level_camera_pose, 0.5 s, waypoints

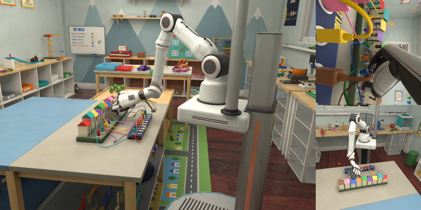R -252 520 1642, -57 59 57, -77 -13 -63, 9, tips 24 44 155, 25 88 157, 9 62 105, -14 58 94, -30 56 84. Base. Camera 1338, 0 28 96, 100 -2 0
R437630660443559557423487437009t500500500i500500500m500500500r500500500l500500500 B500500500

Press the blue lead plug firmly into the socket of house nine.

R435633663443559557423487437009t501501500l501500500
